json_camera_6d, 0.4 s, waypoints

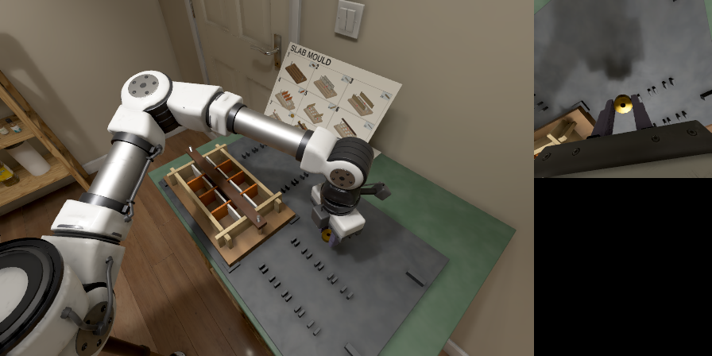R 138 126 557, 5 67 74, 40 67 -63, 29. Base. Camera 596, -4 -67 -74
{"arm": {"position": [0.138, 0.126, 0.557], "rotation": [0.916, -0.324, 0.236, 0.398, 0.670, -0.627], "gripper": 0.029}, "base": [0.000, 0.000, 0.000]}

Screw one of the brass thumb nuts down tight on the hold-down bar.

{"arm": {"position": [0.089, 0.106, 0.553], "rotation": [0.643, -0.588, 0.490, 0.765, 0.458, -0.453], "gripper": 0.000}, "base": [0.000, 0.000, 0.000]}
